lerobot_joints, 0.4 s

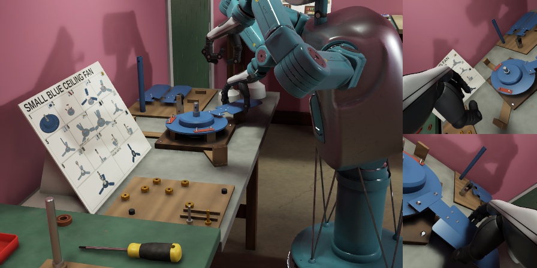R joints 135 2 -112 131 85 -100 165, 424 -73 62, 8 -7 -99, 75 -65 10, 71, tips 15 4 124, 21 90 125, 4 90 126. L joints 127 64 -61 130 94 -96 52, 466 230 273, 0 0 -100, -97 25 0, 11, tips 18 -28 106, 17 -66 108, 6 -43 74. Torso joints 96. Base. Camera 450 1633 616, 5 -93 -36, -100 -5 -2
{"right_j1.pos": 135.0, "right_j2.pos": 1.7, "right_j3.pos": -111.6, "right_j4.pos": 130.5, "right_j5.pos": 85.4, "right_j6.pos": -100.3, "right_j7.pos": 165.0, "right_grip.pos": 74, "right_thumb_x.pos": 15.4, "right_thumb_y.pos": 3.6, "right_thumb_z.pos": 124.4, "right_index_x.pos": 21.3, "right_index_y.pos": 89.8, "right_index_z.pos": 125.2, "right_middle_x.pos": 4.2, "right_middle_y.pos": 90.3, "right_middle_z.pos": 125.8, "left_j1.pos": 127.1, "left_j2.pos": 63.9, "left_j3.pos": -61.2, "left_j4.pos": 129.6, "left_j5.pos": 94.4, "left_j6.pos": -96.0, "left_j7.pos": 52.5, "left_grip.pos": 12, "left_thumb_x.pos": 17.7, "left_thumb_y.pos": -28.1, "left_thumb_z.pos": 106.2, "left_index_x.pos": 17.4, "left_index_y.pos": -65.6, "left_index_z.pos": 107.8, "left_middle_x.pos": 6.4, "left_middle_y.pos": -43.1, "left_middle_z.pos": 74.1, "t1.pos": 96.2, "forward.pos": 0.0, "left.pos": 0.0, "turn_left.pos": 0.0}

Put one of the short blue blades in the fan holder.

{"right_j1.pos": 135.0, "right_j2.pos": 1.7, "right_j3.pos": -111.5, "right_j4.pos": 130.5, "right_j5.pos": 85.4, "right_j6.pos": -100.3, "right_j7.pos": 165.0, "right_grip.pos": 77, "right_thumb_x.pos": 15.4, "right_thumb_y.pos": 2.0, "right_thumb_z.pos": 124.3, "right_index_x.pos": 21.3, "right_index_y.pos": 91.3, "right_index_z.pos": 125.1, "right_middle_x.pos": 4.2, "right_middle_y.pos": 91.7, "right_middle_z.pos": 125.8, "left_j1.pos": 127.1, "left_j2.pos": 63.9, "left_j3.pos": -61.2, "left_j4.pos": 129.6, "left_j5.pos": 94.4, "left_j6.pos": -96.0, "left_j7.pos": 52.5, "left_grip.pos": 12, "left_thumb_x.pos": 17.6, "left_thumb_y.pos": -28.4, "left_thumb_z.pos": 106.7, "left_index_x.pos": 17.4, "left_index_y.pos": -65.1, "left_index_z.pos": 107.9, "left_middle_x.pos": 6.4, "left_middle_y.pos": -43.1, "left_middle_z.pos": 74.3, "t1.pos": 96.2, "forward.pos": 0.0, "left.pos": 0.2, "turn_left.pos": 0.0}
